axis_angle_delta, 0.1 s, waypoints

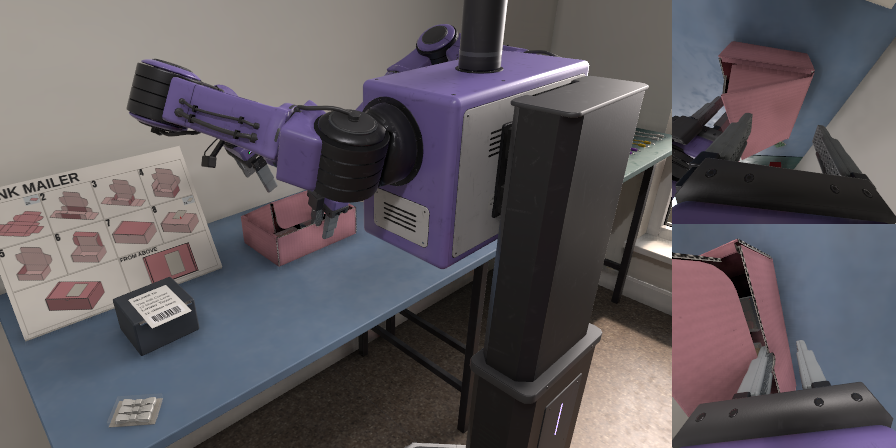R 463 -11 68, 30 -1 -95, -95 1 -30, 36. L 585 75 186, 8 -42 -90, 99 -2 10, 85. Base. Camera -419 670 650, 69 -56 -46, -65 -76 -3

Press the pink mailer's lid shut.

right position: 0.0 -0.1 -0.1; rotation: 0.16 0.99 -0.05 0.7; gripper: 3.6
left position: -0.2 -7.6 -1.1; rotation: -0.52 -0.73 0.44 0.1
base: 0.1 0.0 0.0
